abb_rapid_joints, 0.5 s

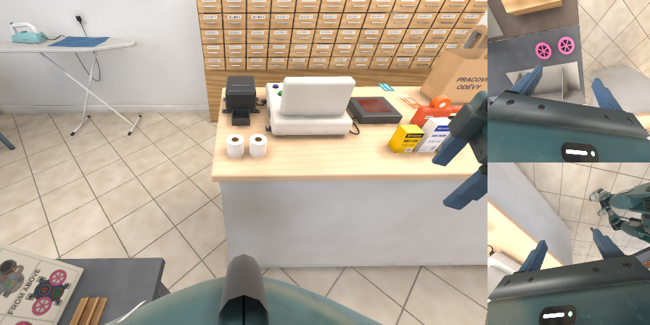R joints 81 77 -57 124 -77 111 -17, 334 -328 315, 0 1 -100, -91 41 1, 88. L joints 83 101 -65 76 -92 107 -137, 263 674 309, 0 -1 -100, 93 -37 1, 96. Torso joints 500. Base. Head 0 45. Camera 111 0 571, 71 0 -70, 0 -100 0
T_ROB_R: MoveAbsJ [81.1,76.8,-57.2,124.2,-77.2,110.8,-16.7], vmax, fine, tool0;
T_ROB_R: g_MoveTo 87.7;
T_ROB_L: MoveAbsJ [82.5,100.9,-65.1,76.2,-92.4,107.3,-136.6], vmax, fine, tool0;
T_ROB_L: g_MoveTo 95.5;
Set_torso [499.9];
Set_base [0.0,0.0,0.0];
Set_head [0.0,44.7];

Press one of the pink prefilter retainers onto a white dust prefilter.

T_ROB_R: MoveAbsJ [81.4,76.6,-57.1,123.9,-77.0,111.2,-16.5], vmax, fine, tool0;
T_ROB_L: MoveAbsJ [75.3,103.6,-81.5,79.4,-85.2,84.9,-136.1], vmax, fine, tool0;
Set_torso [497.9];
Set_base [-0.1,0.0,0.0];
